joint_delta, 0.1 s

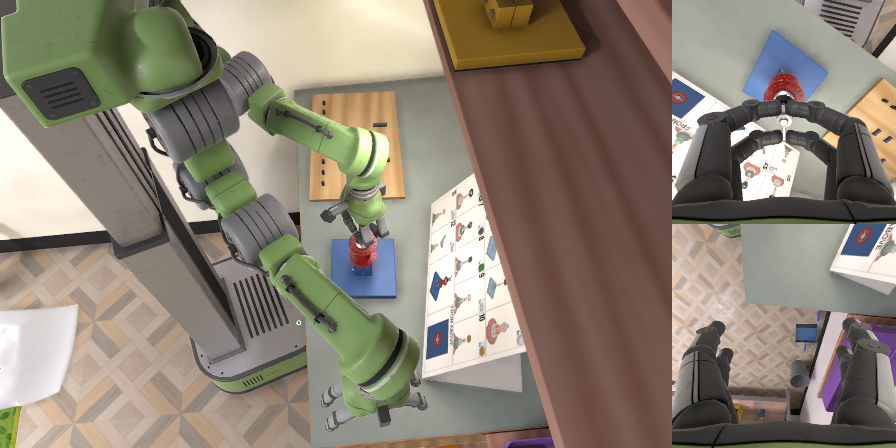R joints 75 -8 93 32 112 157 47, 191 -622 262, 0 0 -100, 98 -18 0, 126, tips 18 -74 147, 18 74 147, -18 74 147, -18 -74 147. L joints -63 19 65 16 43 -124 24, 324 -279 184, 0 0 -100, -14 99 0, 1, tips 19 8 131, 18 -9 131, -18 -8 131, -18 9 131. Torso joints 774. Base. Camera 110 -768 1062, 16 51 -85, 92 -38 -5

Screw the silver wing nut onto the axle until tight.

R500500500500500500500500 L500502486517505492399499t500497496i500509495m500507494r500492494 B500500500
